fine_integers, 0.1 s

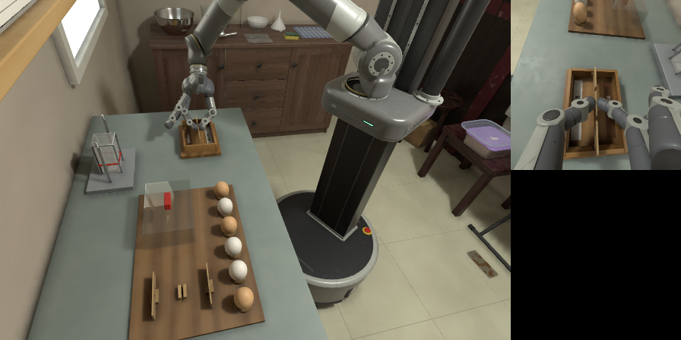R 448 -382 69, 41 50 -76, 83 -55 9, 0, tips 0 -12 175, 30 102 174, 0 10 177, -30 102 174. Base. Camera 940 376 676, -54 -50 -67, -73 68 7
44845,-38171,6910,-23892,-13324,-9354,0,0,-1163,17521,3034,10225,17381,0,976,17728,-3034,10225,17381,0,0,0

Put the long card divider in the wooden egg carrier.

44913,-38105,6596,-23892,-13326,-9351,2,0,-553,17228,3034,10829,16957,0,-105,17242,-3034,10829,16957,4,0,-5
